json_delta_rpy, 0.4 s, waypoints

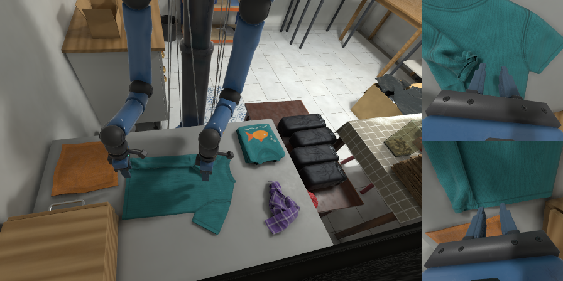R 536 -226 82, 7 2 -100, 98 20 7, 30. L 521 105 83, 13 4 -99, 99 -8 13, 30. Base. Camera 933 63 900, -59 5 -81, -5 99 10

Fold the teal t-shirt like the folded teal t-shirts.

{"right": {"position": {"x": -0.1, "y": 0.0, "z": -0.2}}, "left": {"position": {"x": -23.4, "y": 15.3, "z": -20.5}, "rotation": {"roll": -0.5, "pitch": 5.6, "yaw": -24.2}, "grip": 0.29}, "base": {"forward": 0.0, "left": -0.1, "turn_left": 0.0}}
